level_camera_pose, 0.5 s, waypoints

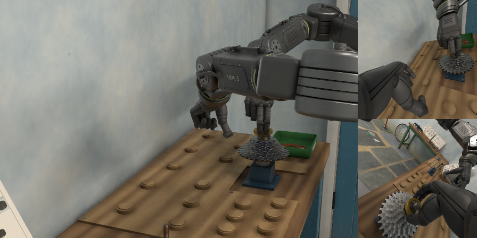R 203 363 1150, 0 100 0, -25 0 -97, 37, tips 13 13 104, 20 62 105, 5 63 105, -9 36 47, -18 35 43. L 84 331 1015, 24 96 12, 43 1 -90, 30, tips 12 -10 91, 13 -69 92, 5 -37 63, -8 -34 55, -18 -33 50. Base. Camera 498, 0 28 96, 100 1 0
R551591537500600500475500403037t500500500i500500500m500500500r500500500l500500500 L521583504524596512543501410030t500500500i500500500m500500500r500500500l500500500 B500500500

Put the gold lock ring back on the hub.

R551593537500600500475500403023t501518496i499491498m500490497 L521583504524596512544500410030m499500500l501501499
